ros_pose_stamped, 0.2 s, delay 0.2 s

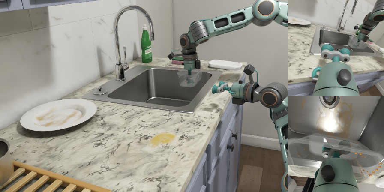R 709 -149 919, 0 0 -100, 44 -90 0, 0. L 528 96 993, 96 -26 -5, -26 -97 1, 40. Camera 333 1026 1340, 44 -82 -37, -89 -45 -7
right_pose: {position: {x: 0.7094, y: -0.1486, z: 0.9195}, orientation: {x: -0.974, y: -0.228, z: 0.001, w: 0.001}}
right_gripper: {position: 0.0000}
left_pose: {position: {x: 0.5281, y: 0.0965, z: 0.9929}, orientation: {x: 0.719, y: -0.091, z: 0.683, w: 0.095}}
left_gripper: {position: 0.0400}

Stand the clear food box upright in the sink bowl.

right_pose: {position: {x: 0.7099, y: -0.1728, z: 0.8271}, orientation: {x: -0.973, y: -0.232, z: 0.002, w: -0.003}}
left_pose: {position: {x: 0.5272, y: 0.0965, z: 0.9929}, orientation: {x: 0.718, y: -0.091, z: 0.683, w: 0.095}}
